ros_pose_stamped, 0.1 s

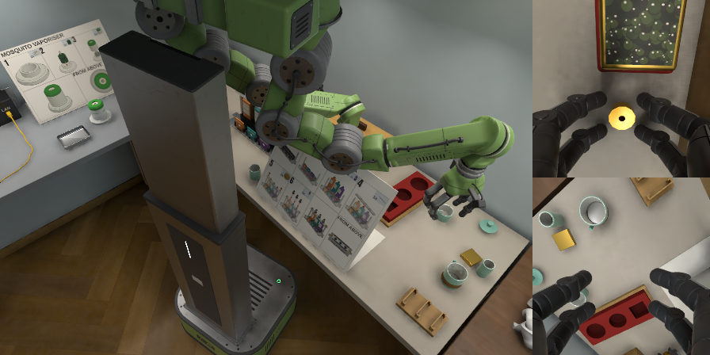R 228 -579 236, 0 0 -100, -65 76 0, 56, tips 18 -36 146, 18 36 147, -18 36 147, -18 -36 146. L 424 -201 17, 0 0 -100, 97 -23 0, 28, tips 18 22 147, 18 -22 146, -18 -22 146, -18 22 147. Base. Camera -528 -538 1039, 54 38 -75, 57 -82 -1
right_pose: {position: {x: 0.2278, y: -0.5789, z: 0.2363}, orientation: {x: -0.347, y: 0.938, z: 0.001, w: 0.001}}
right_gripper: {position: 0.0561}
right_thumb: {thumb_x: 0.0183, thumb_y: -0.0360, thumb_z: 0.1463}
right_index: {index_x: 0.0184, index_y: 0.0361, index_z: 0.1466}
right_middle: {middle_x: -0.0184, middle_y: 0.0360, middle_z: 0.1465}
right_ring: {ring_x: -0.0184, ring_y: -0.0357, ring_z: 0.1464}
left_pose: {position: {x: 0.4244, y: -0.2009, z: 0.0170}, orientation: {x: 0.785, y: 0.619, z: 0.000, w: 0.001}}
left_gripper: {position: 0.0281}
left_thumb: {thumb_x: 0.0185, thumb_y: 0.0221, thumb_z: 0.1465}
left_index: {index_x: 0.0184, index_y: -0.0220, index_z: 0.1463}
left_middle: {middle_x: -0.0184, middle_y: -0.0219, middle_z: 0.1464}
left_ring: {ring_x: -0.0184, ring_y: 0.0219, ring_z: 0.1467}
base: {forward: 0.0000, left: 0.0000, turn_left: 0.000}

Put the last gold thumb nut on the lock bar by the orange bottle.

right_pose: {position: {x: 0.2280, y: -0.5790, z: 0.2362}, orientation: {x: -0.347, y: 0.938, z: 0.001, w: 0.001}}
right_gripper: {position: 0.0569}
right_thumb: {thumb_x: 0.0183, thumb_y: -0.0365, thumb_z: 0.1462}
right_index: {index_x: 0.0184, index_y: 0.0364, index_z: 0.1466}
right_middle: {middle_x: -0.0184, middle_y: 0.0363, middle_z: 0.1466}
right_ring: {ring_x: -0.0184, ring_y: -0.0366, ring_z: 0.1464}
left_pose: {position: {x: 0.4246, y: -0.2011, z: 0.0169}, orientation: {x: 0.785, y: 0.619, z: 0.000, w: 0.001}}
left_gripper: {position: 0.0191}
left_thumb: {thumb_x: 0.0185, thumb_y: 0.0172, thumb_z: 0.1465}
left_index: {index_x: 0.0184, index_y: -0.0180, index_z: 0.1463}
left_middle: {middle_x: -0.0184, middle_y: -0.0180, middle_z: 0.1464}
left_ring: {ring_x: -0.0184, ring_y: 0.0170, ring_z: 0.1467}
